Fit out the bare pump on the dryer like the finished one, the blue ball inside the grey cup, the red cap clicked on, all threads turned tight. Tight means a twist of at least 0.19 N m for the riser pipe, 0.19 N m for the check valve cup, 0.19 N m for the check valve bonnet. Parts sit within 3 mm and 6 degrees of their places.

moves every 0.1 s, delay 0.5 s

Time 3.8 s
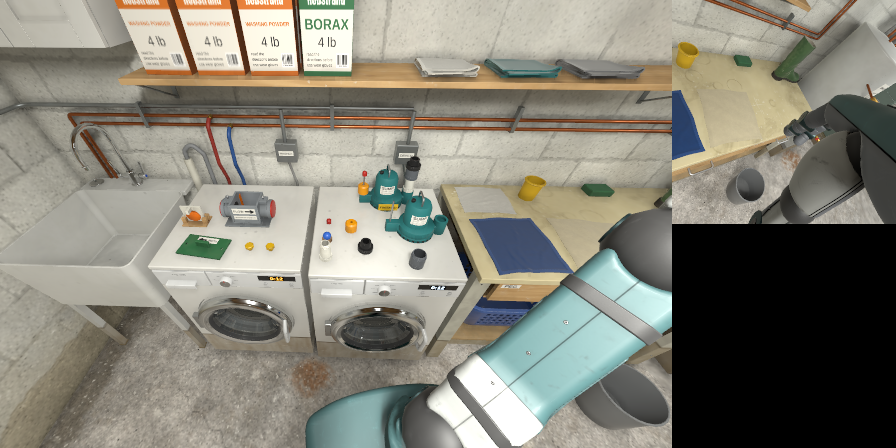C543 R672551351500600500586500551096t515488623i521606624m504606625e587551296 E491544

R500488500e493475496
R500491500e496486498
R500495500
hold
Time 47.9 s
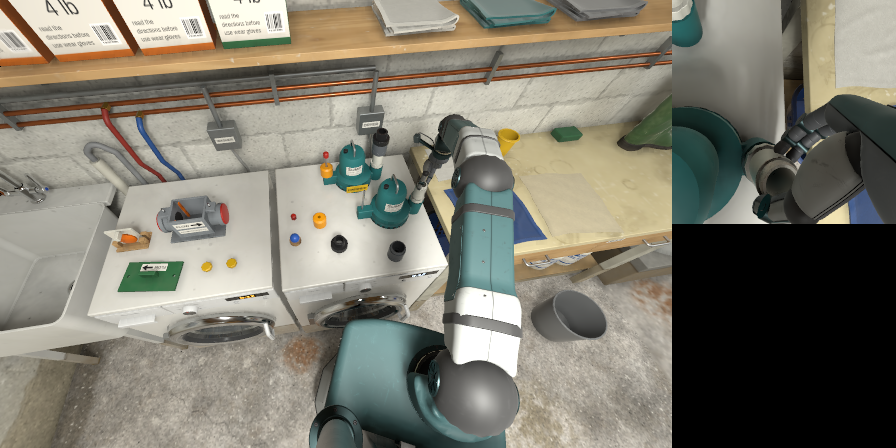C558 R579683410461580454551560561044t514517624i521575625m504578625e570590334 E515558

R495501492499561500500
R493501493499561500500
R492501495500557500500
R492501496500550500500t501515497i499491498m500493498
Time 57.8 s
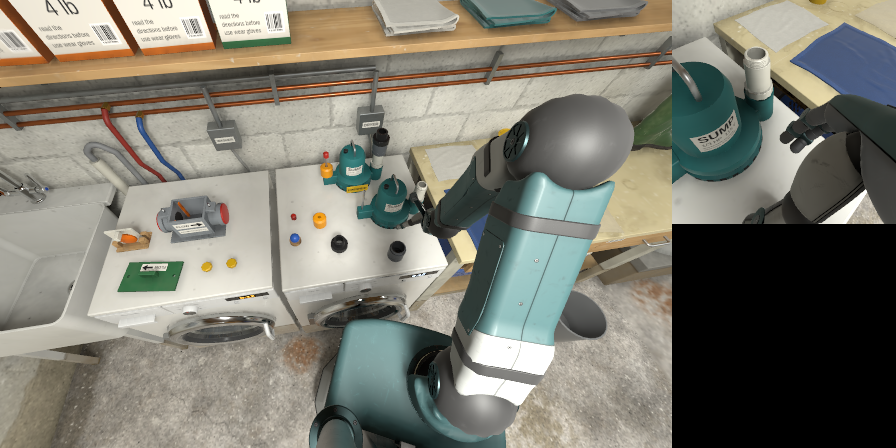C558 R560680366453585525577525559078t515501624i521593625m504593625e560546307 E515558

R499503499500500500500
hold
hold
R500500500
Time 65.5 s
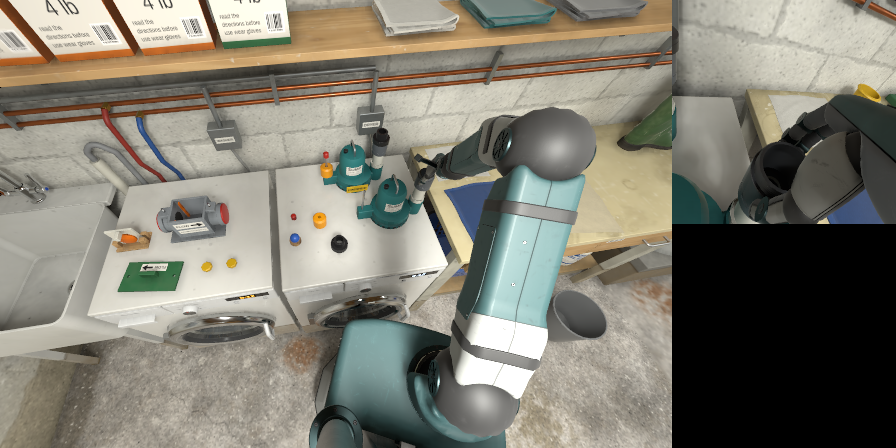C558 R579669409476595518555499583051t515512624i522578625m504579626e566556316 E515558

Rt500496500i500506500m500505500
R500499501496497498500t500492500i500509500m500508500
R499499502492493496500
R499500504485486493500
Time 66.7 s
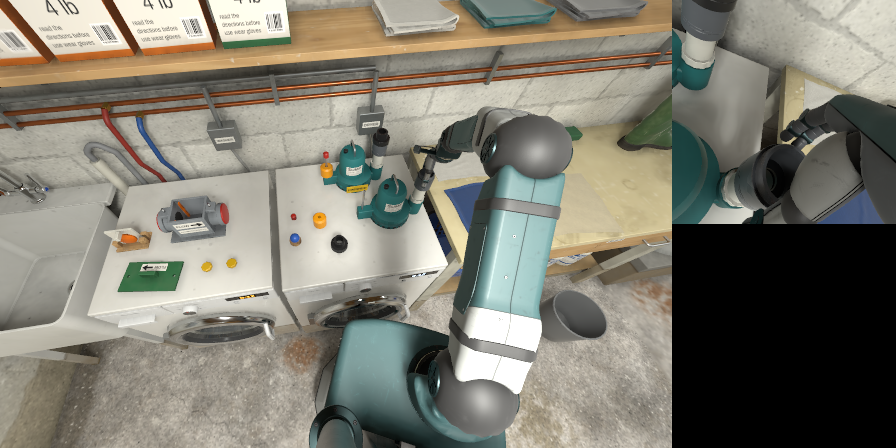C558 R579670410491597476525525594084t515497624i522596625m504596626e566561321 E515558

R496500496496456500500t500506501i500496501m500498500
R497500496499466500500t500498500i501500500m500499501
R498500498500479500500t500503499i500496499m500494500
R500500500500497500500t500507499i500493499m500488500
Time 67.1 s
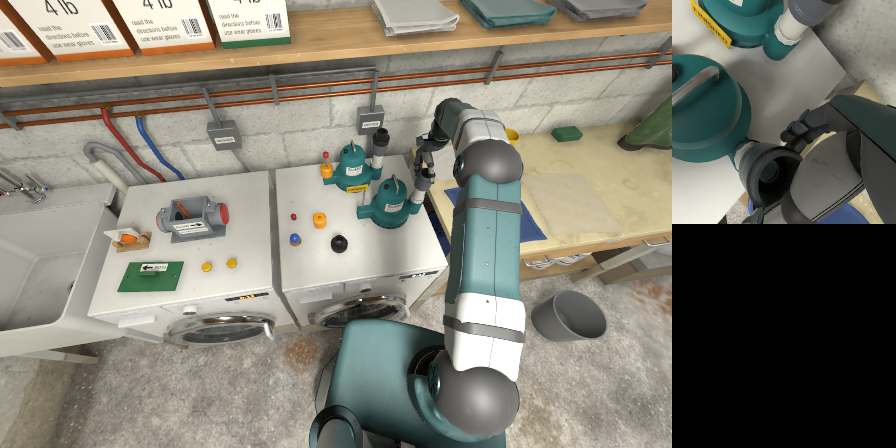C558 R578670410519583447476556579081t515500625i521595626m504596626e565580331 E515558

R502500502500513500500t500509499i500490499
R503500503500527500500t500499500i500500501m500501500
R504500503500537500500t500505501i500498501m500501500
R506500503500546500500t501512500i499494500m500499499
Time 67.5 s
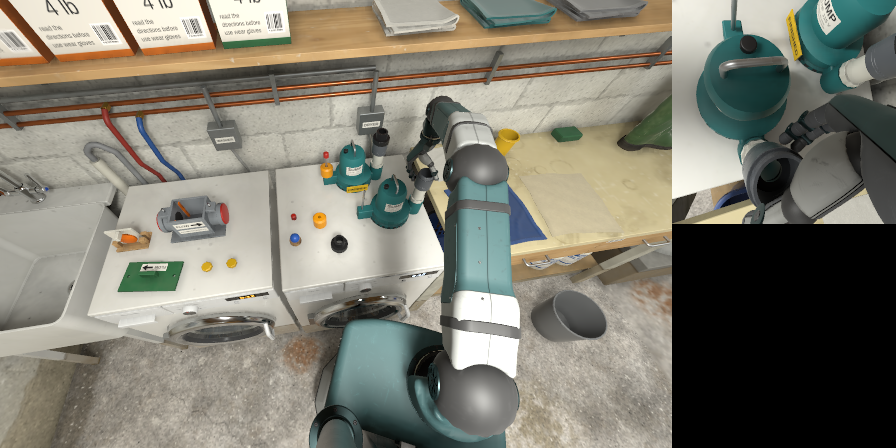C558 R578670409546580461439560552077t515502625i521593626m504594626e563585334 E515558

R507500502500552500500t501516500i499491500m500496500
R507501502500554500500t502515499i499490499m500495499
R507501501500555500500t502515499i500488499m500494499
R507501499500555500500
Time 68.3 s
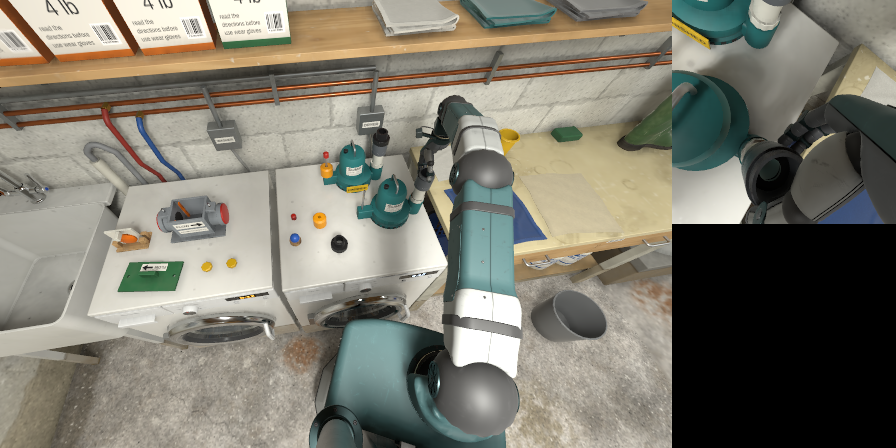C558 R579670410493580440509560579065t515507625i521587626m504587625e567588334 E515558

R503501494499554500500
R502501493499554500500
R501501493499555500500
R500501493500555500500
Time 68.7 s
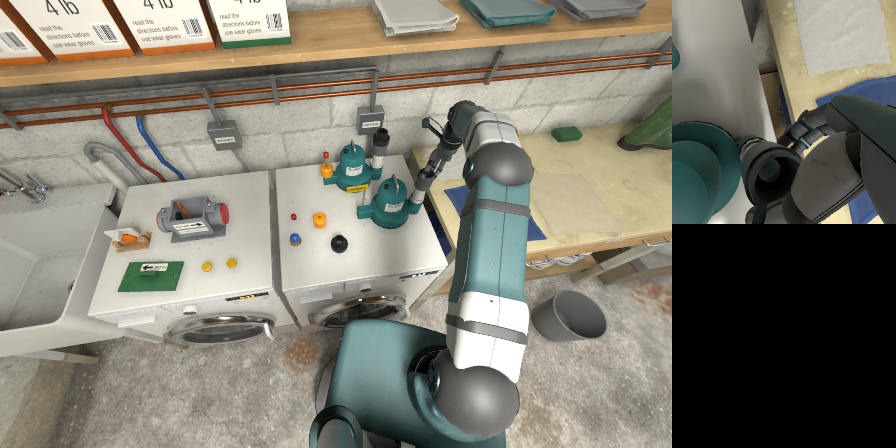C558 R580670410449580468568560543064t515507624i521586625m504586625e570579330 E515558

R499501494500555500500
R497501494499555500500
R496501495499554500500
R496501496500549500500t504517499i499492500
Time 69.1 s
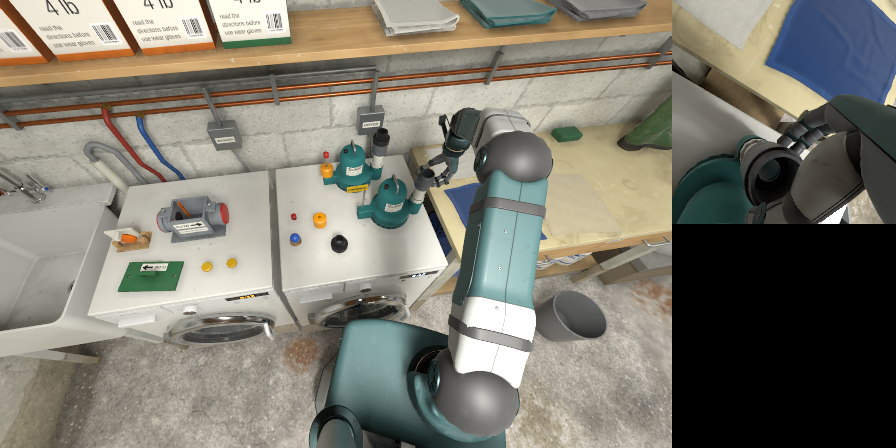C558 R581670409440580508579560490064t515507624i521585625m504586625e570573327 E515558

R496501497500543500500t503513500i499494500m500497500
R497501498500533500500t501504500i500498500m500499500
R499501499500523500500t500499500i500501500m500501500
R500500499500512500500t500497500i500504500m500504500
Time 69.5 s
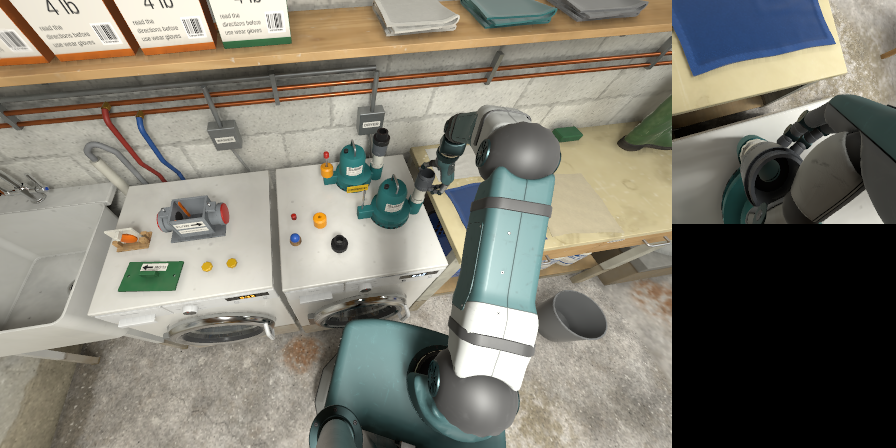C558 R580670408464580548548560436064t514506624i521585626m504586625e567567324 E515558

R500500500t501496500i500506500m500506500
Rt502493500i500510500m500509500
Rt503494500i500507500
Rt501498500
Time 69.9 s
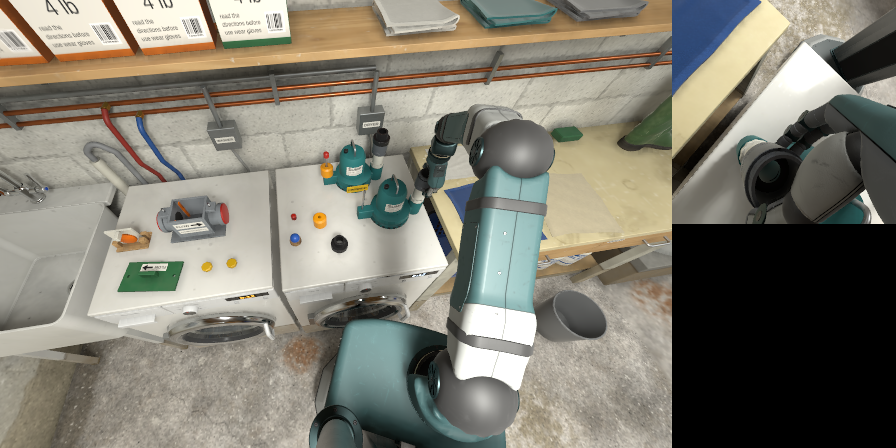C558 R580671407495580560506560420065t513505624i521585626m504585625e564565324 E515558

hold
hold
R499499500t500501500
hold
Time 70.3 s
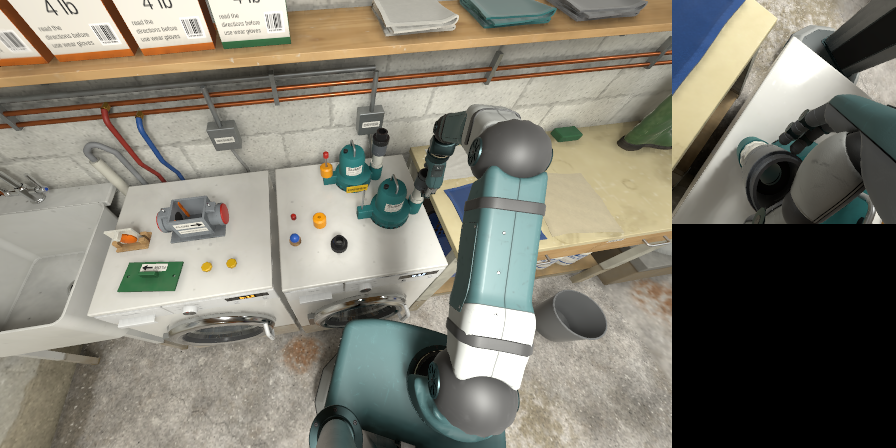C558 R580671407499580560501560420080t514498624i521593626m504593625e564566324 E515558

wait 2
R501500500500492500500
R503500501500483500500
R504500501500473500500
R505500502500464500500
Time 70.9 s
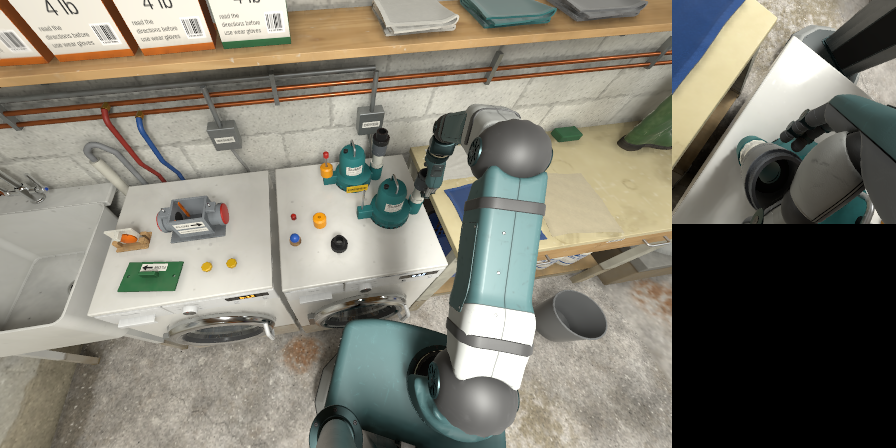C558 R579670407499580560501560420082t515498624i521595626m504595625e563565324 E515558

R506500503500455500500
R506500505500448500500
R504500505500445500500
R503500506501445500500
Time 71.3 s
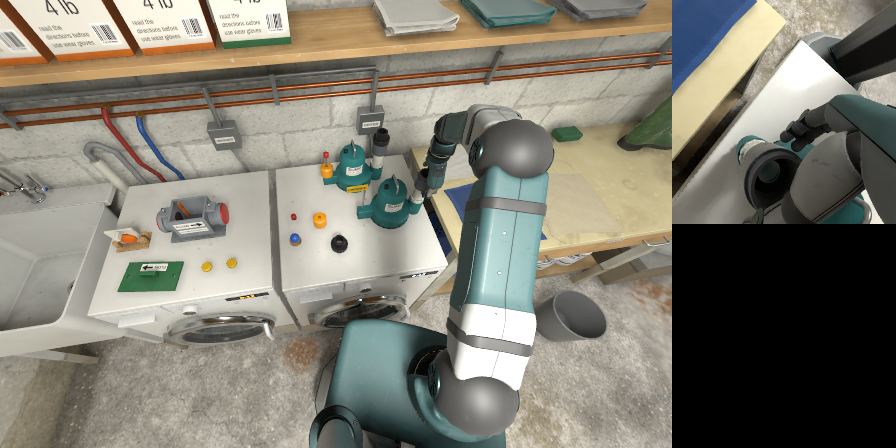C558 R580670407489580559514560421082t515498624i521595626m504595625e565565324 E515558

R502500507501446500500
R500500507500445500500
R499500507500445500500
R498500507500445500500
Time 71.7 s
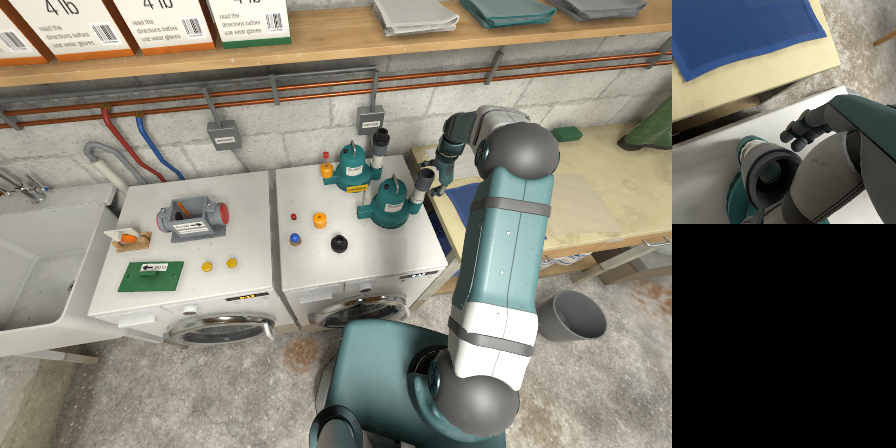C558 R581670408454580539560560447082t515498624i521595626m504595625e568568325 E515558

R496500506500446500500
R495500505500446500500
R494500504501445500500
R493500503500446500500
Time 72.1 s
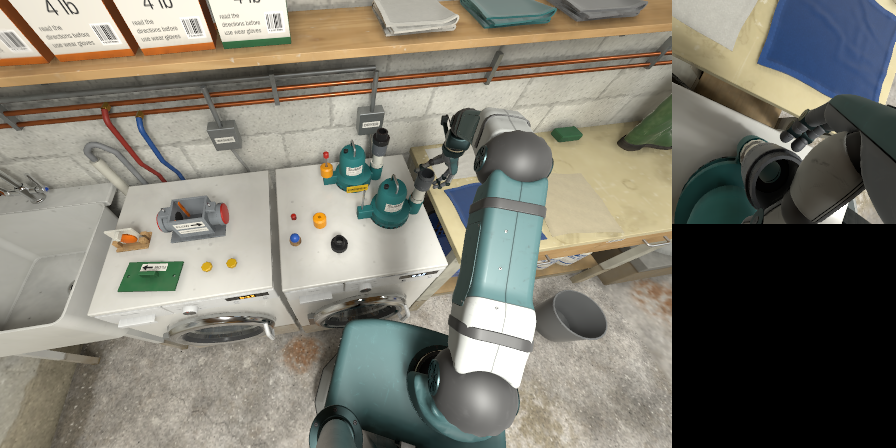C558 R580670409440580495580560506082t515498624i521595626m504595625e570576328 E515558

R493500501500446500500
R493500500500446500500
R493500498500446500500
R494500497500446500500
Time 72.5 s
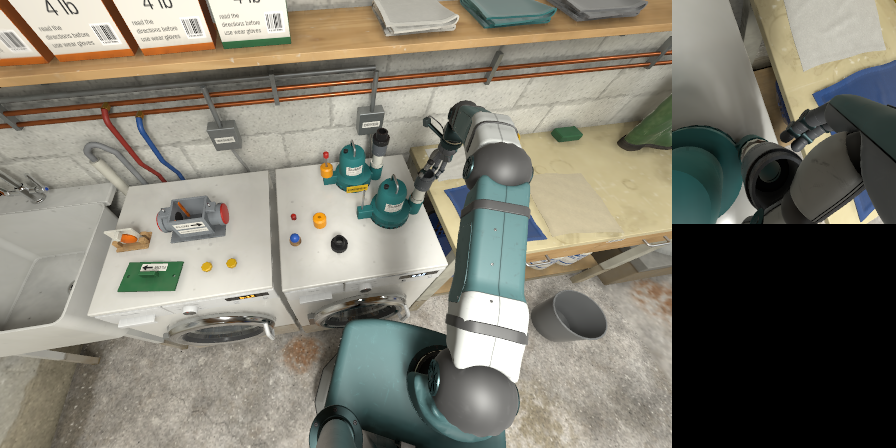C558 R580670410457580457557561556082t515498624i521595626m504595625e570583332 E515558

R495500497500451500500
R496499497500457500500
R497500497500467500500
R498500497500479500500t500506500i500495500m500494500
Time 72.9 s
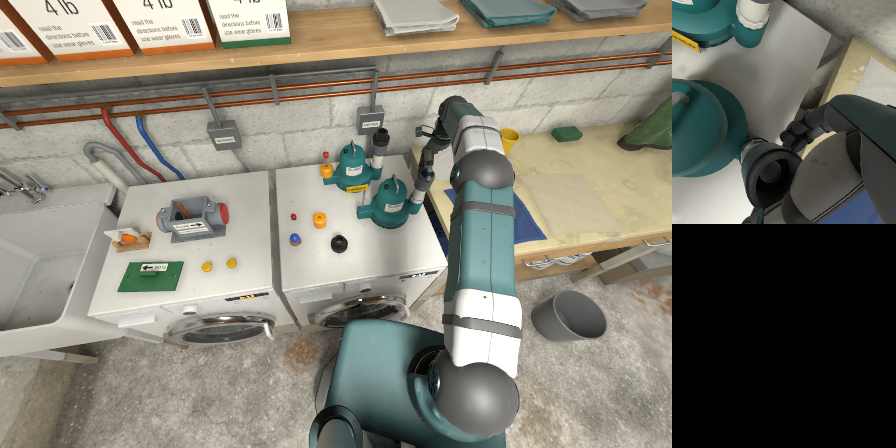C558 R578670410500580440500560580082t515498624i521595626m504595625e567588334 E515558

R500500499500496500500t500512500i500489500m500488500
R502499501500512500500t500512500i500489500m500488500
R503500503500527500500t500501500i500501500m501500500
R504500504500537500500t501504500i500501500m500502500
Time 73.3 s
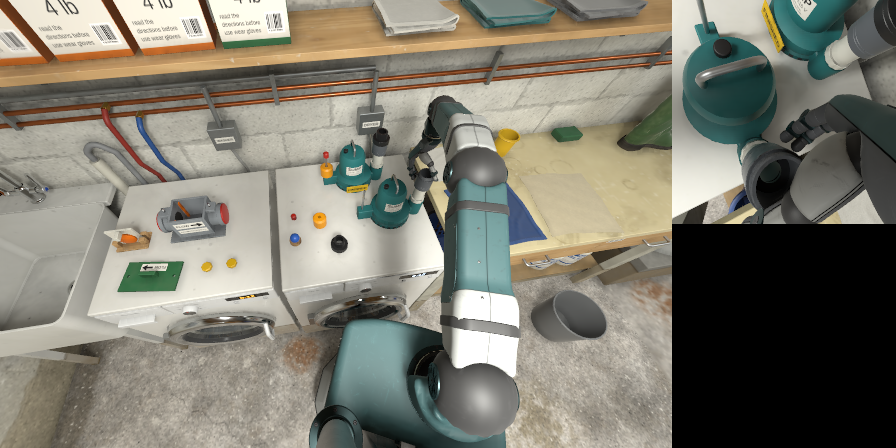C558 R578670410539580455448560560082t515498624i521595626m504595625e563586334 E515558

R505501503500546500500t501510500i499496500m500499500
R506500503500552500500t502516500i499492500m500496500
R507500502500554500500t501515500
R507501501500555500500t502517499i500489499m500493499
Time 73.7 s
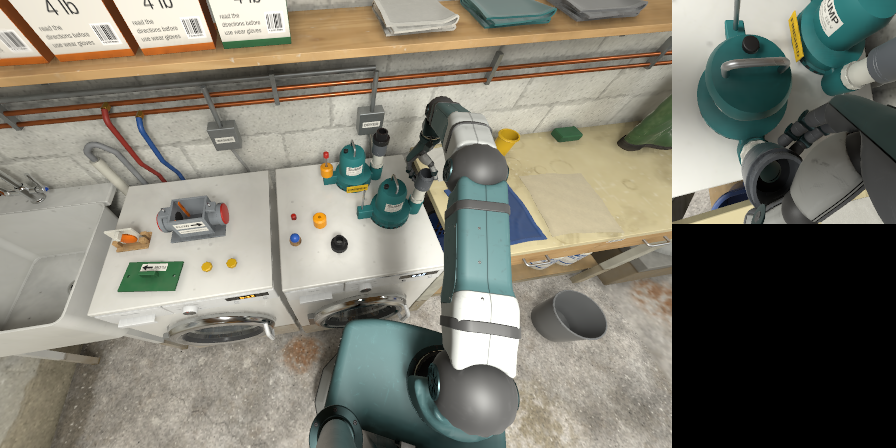C558 R578670409544580459442560555066t515506624i521587626m504586625e563585334 E515558

R507501499500555500500i500490500
R507501498500555500500
R506501496500555500500
R505501495499555500500
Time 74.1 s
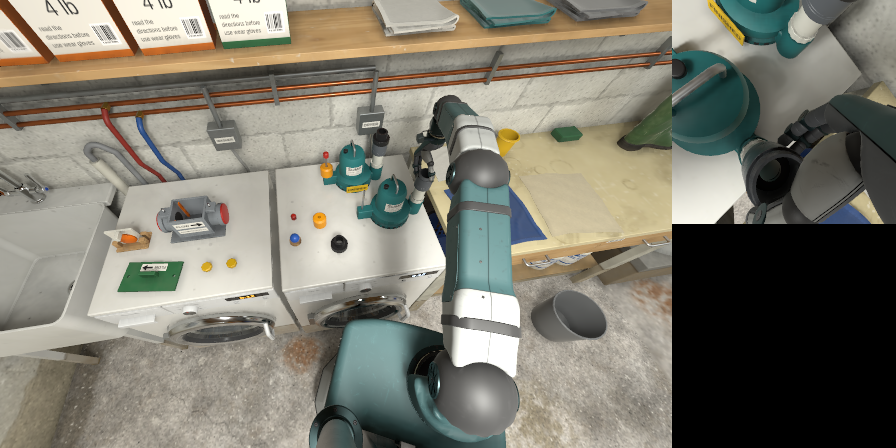C558 R579670410505580440493560580065t514507624i521587626m504587625e567588334 E515558

R504501495499555500500t501517499
R503501494499555500500
R502501493499554500500
R501501493499554500500
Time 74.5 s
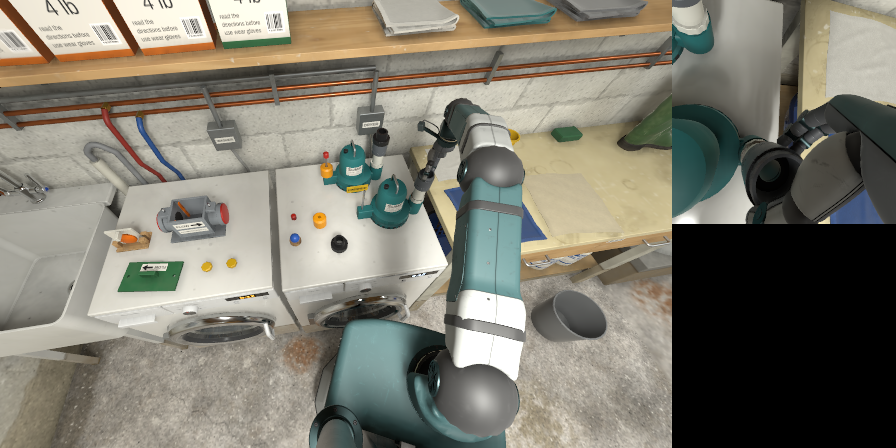C558 R580670410465580451546560566064t515507624i522586626m504587625e569584332 E515558

R499501493500555500500
R498501493500555500500
R496501494499555500500
R495500495499554500500
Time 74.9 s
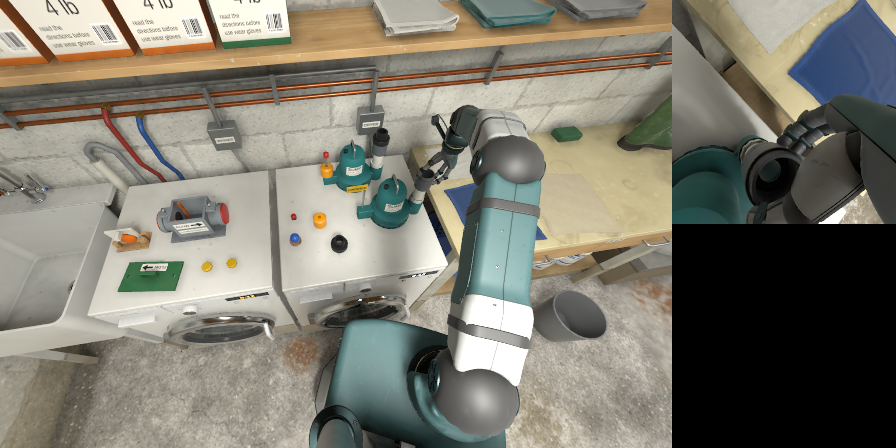C558 R580670410441580491579560513064t514507624i522586626m504586625e570575328 E515558

R495501496500549500500
R495501497500543500500t502513500i499494500m501496500
R496500498500533500500t501504500i500498500m500499500
R498500499500523500500t500499500i500501500m500501500
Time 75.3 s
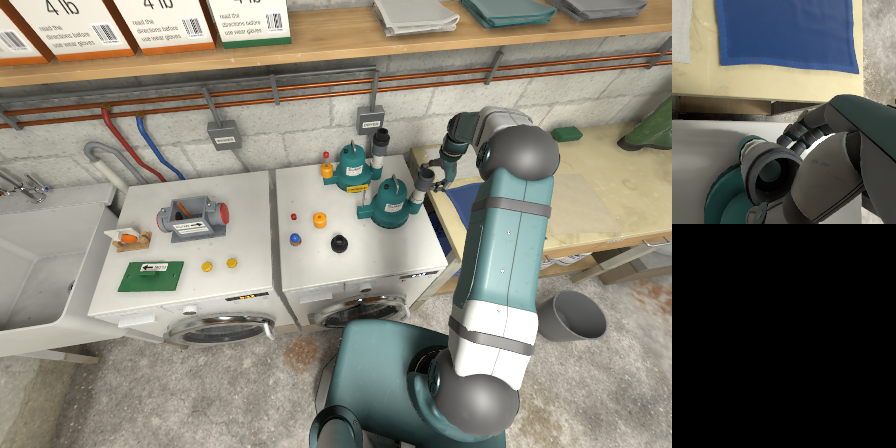C558 R581671408452580536565560453064t514507624i522586626m504586625e568568325 E515558

R499500499500512500500t500497500i500504500m500504500
Rt500496500i500505500m500506500
R500500500t501493500i499509500m500508500
Rt502493500i499506500
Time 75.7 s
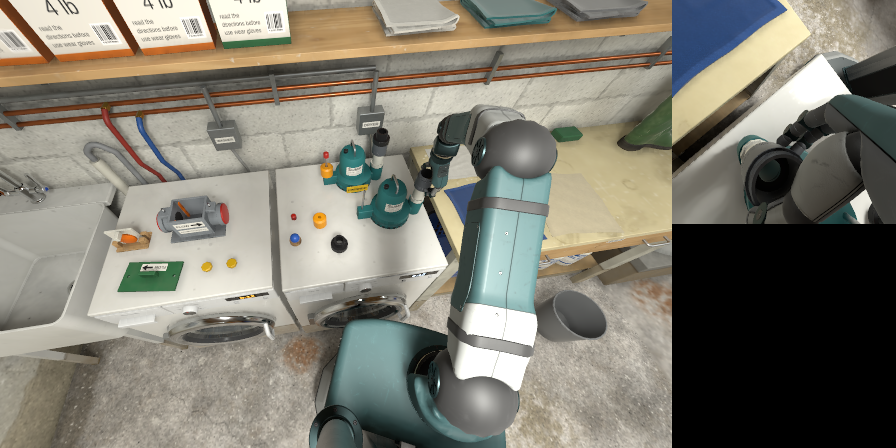C558 R580671408486580559518560422064t514507625i522586626m504586625e565565324 E515558

Rt501497500
R500500500500499500500
R501500500500492500500
R503500501500484500500t500501500
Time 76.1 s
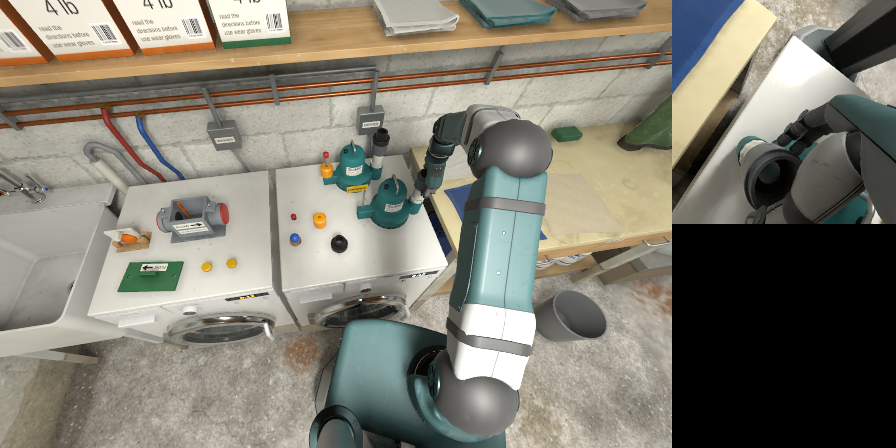C558 R580671407499580560501560420071t514503624i522589626m504589625e564565324 E515558

R504499501500473500500
R505500502500463500500
R506500503500454500500
R505500505500449500500
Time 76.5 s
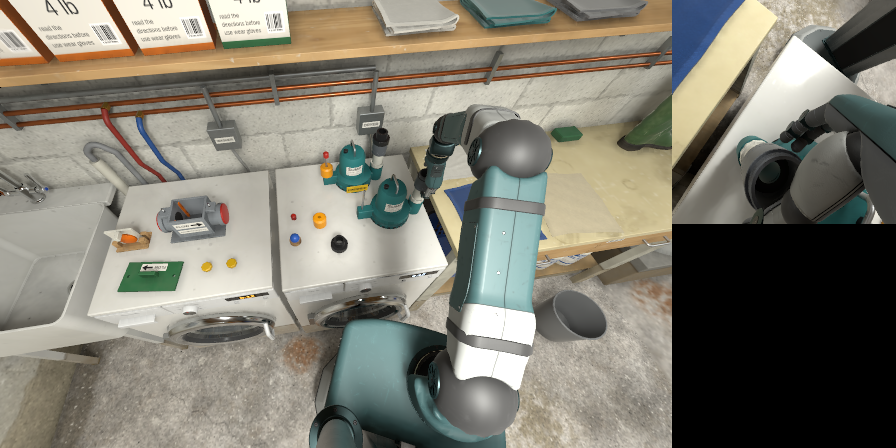C558 R579671407499580560501560420083t515497624i521595626m504595625e564565324 E515558

R504500506500446500500
R503500506501445500500
R502500507501445500500
R500500507500445500500
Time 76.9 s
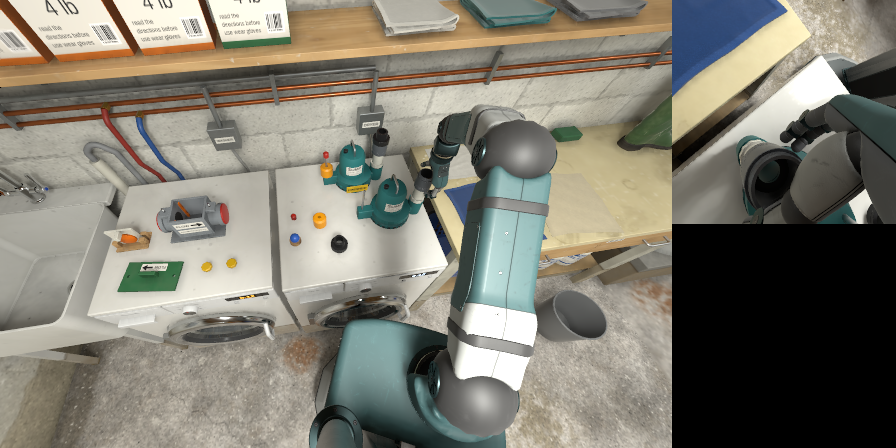C558 R580671408477580555530560426082t515498624i521595626m504595625e565566324 E515558

R499500507500446500500
R498500507500446500500
R496500506500446500500
R495500505500445500500
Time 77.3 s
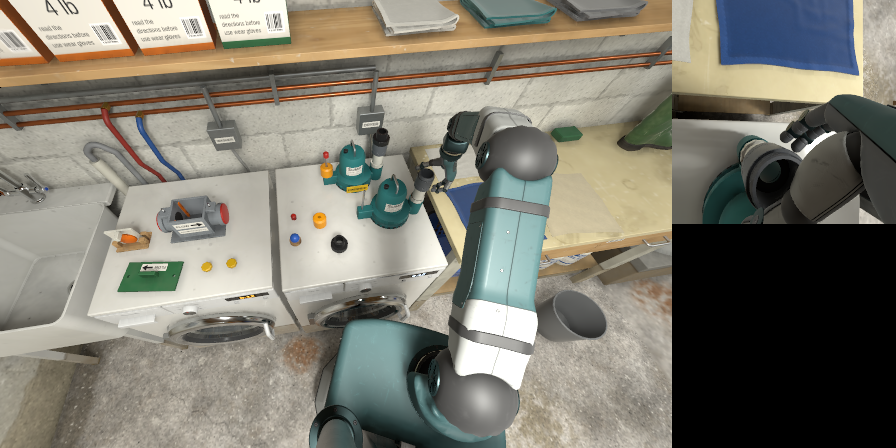C558 R581671409445580524573560467082t515498624i521595626m504595625e569570326 E515558

R494500504501445500500
R493500503500445500500
R493500501500445500500
R493500500500445500500
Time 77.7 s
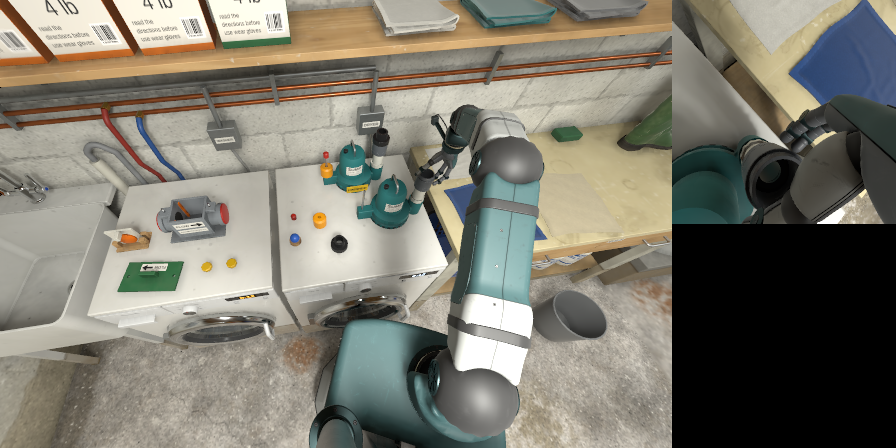C558 R580671410444580478574560529082t515498624i521595626m504595625e570578330 E515558

R493500498500445500500
R494500497500447500500
R495500496500451500500
R496500496500458500500
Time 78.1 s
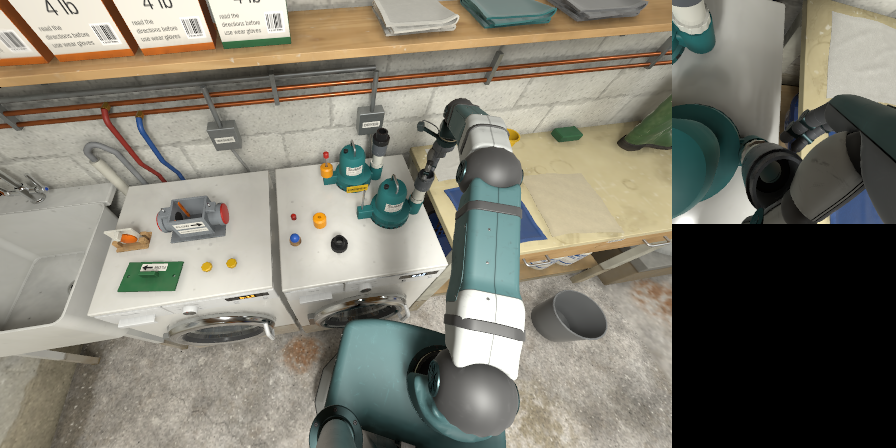C558 R579671410477580444531560573082t515498624i521595626m504595625e568586333 E515558

R497500497500468500500
R498500498500479500500t500506500i500496500m500493501
R500500500500495500500t500512500i500490500m500487501
R502499501500512500500t500511500i500490500
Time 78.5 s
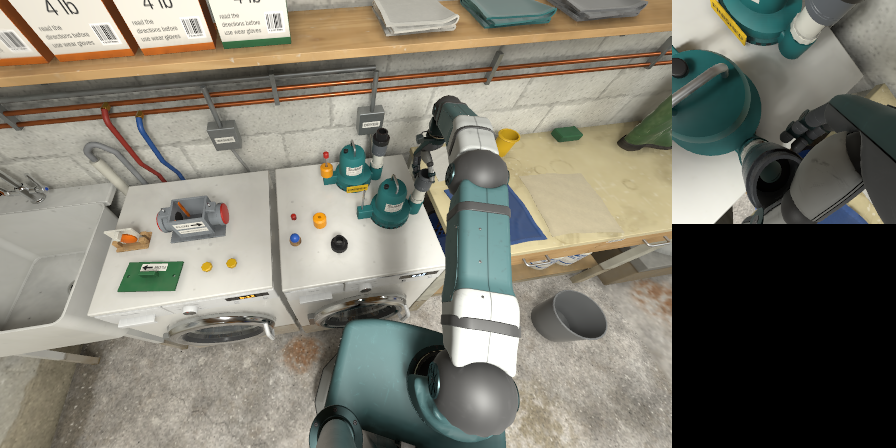C558 R578671410523580444469560574082t515498624i521595626m504595625e565588334 E515558

R503500503500527500500t500505500i500491500m500495500
R504500503500537500500t500502500i500502500m500499499
R505500503500546500500t501509500i500499500m500497499
R507500503500552500500t501516500i499495500m500495499
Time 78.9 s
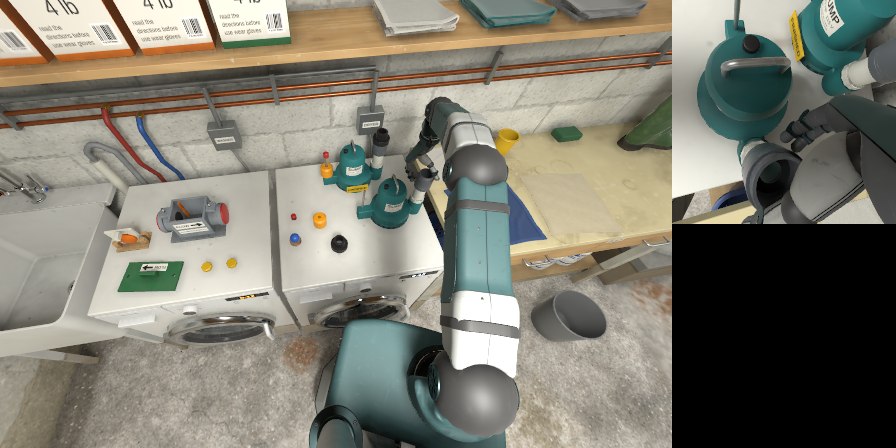C558 R578671409547580462438560550076t515501625i521593626m504591625e562584334 E515558

R507500502500554500500t502516500i499492500
R507500500500555500500t501516499i499491500m500492499
R508501499500555500500t501516499
R507501498499554500500
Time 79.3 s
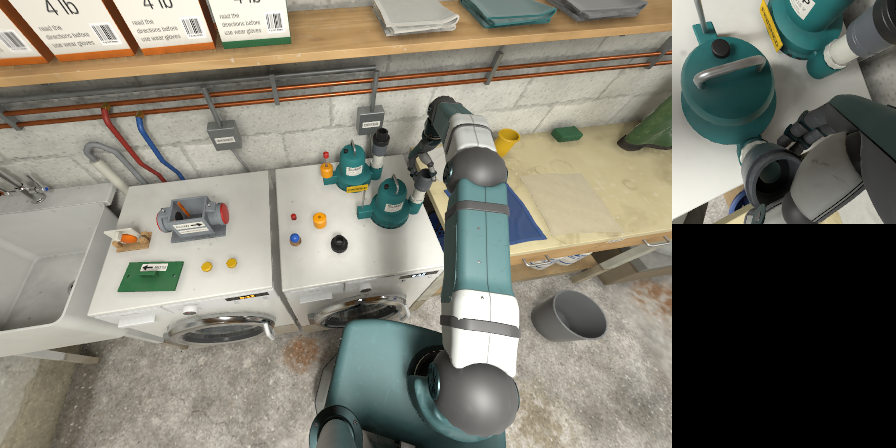C558 R578671410532580449458560568067t515505624i521587626m504586626e564587334 E515558

R507501496499554500500m501492499
R506501495500555500500
R504500494500555500500
R503500493499555500500
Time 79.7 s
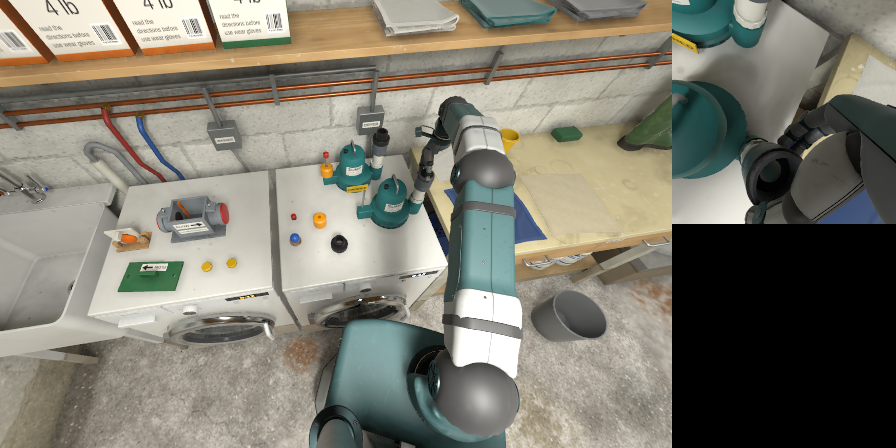C558 R579671410487580442517560578064t515507625i521586626m503586625e568587334 E515558

R502501493499554501500
R500501493499554500500
R499500492499555500500
R497500493499555500500
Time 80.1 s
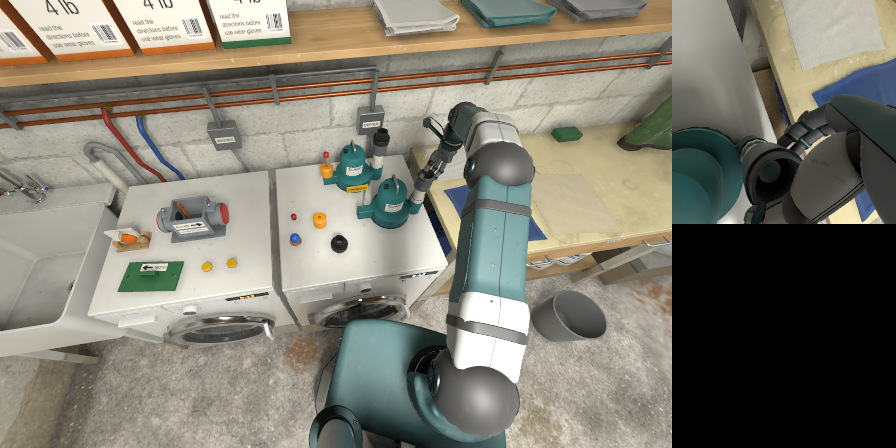C558 R580671410449580468568560543064t516507625i521586626m504586625e570579330 E515558

R496500494500555500500
R495500495500554500500
R495500496500549500500
R495501497500542500500t499513500i500495500m500495500
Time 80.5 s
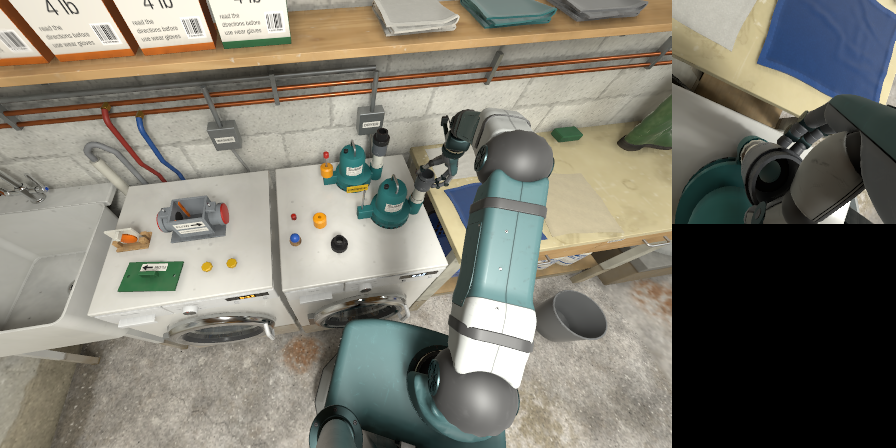C558 R581671409443580520576560474064t516507625i521586626m504586625e569569326 E515558

R496500498500533500500t500504500i500498500m500498500
R497500499500523500500t500499500i500501500m500501500
R499500500500512500500t500497500i500504500m500504500
R500500500t500496500i500506500m500506500
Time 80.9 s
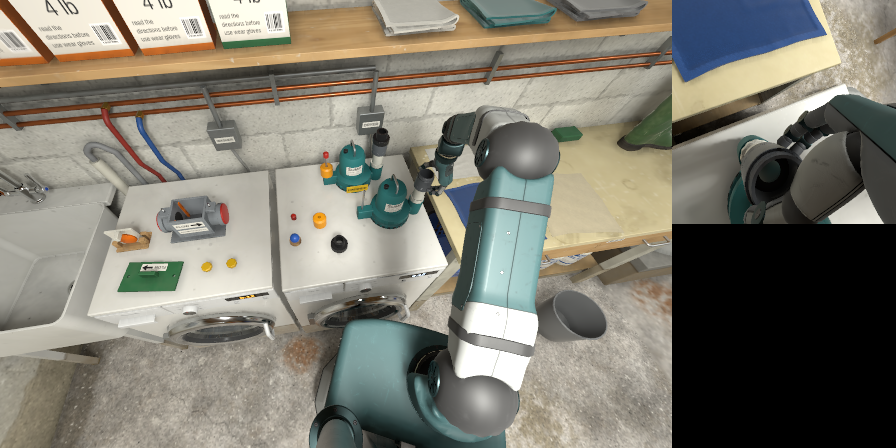C558 R580671408474580554535560428064t516507625i521586626m504586625e565566324 E515558

Rt500493500i500509500m500509500
R500500500t500495500i500506500
hold
R500500500500499500500
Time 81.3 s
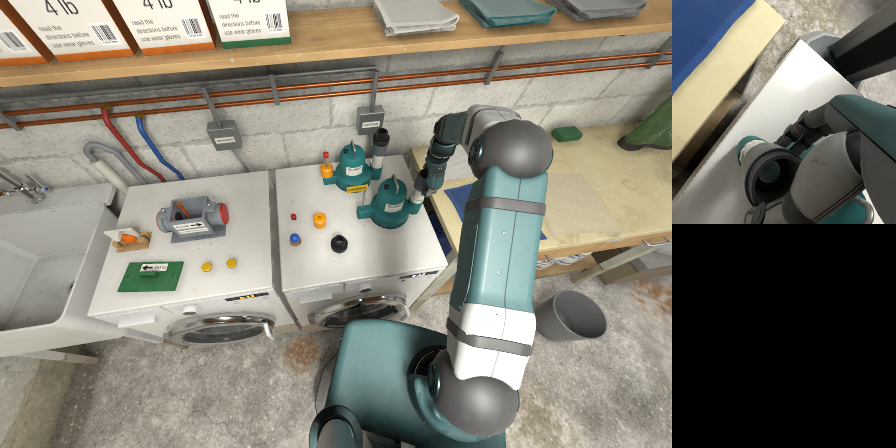C558 R579671407498580560502560420067t515504625i521586626m504586625e564566324 E515558

R501500500500492500500
R503500501500484500500
R504500501500473500500i500500499
R505500502500463500500
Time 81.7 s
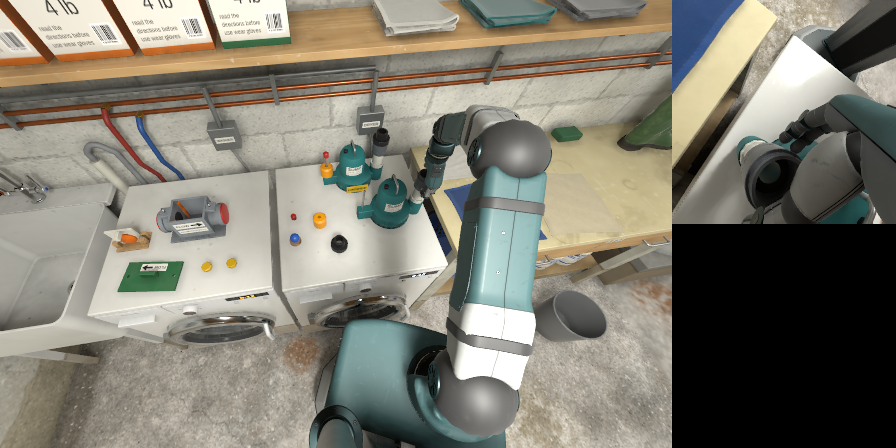C558 R580671407499580560501560420082t515498625i521595626m504595625e564566324 E515558

R506500503500454500500
R505500504501449500500
R504500505500446500500
R503499507500445500500
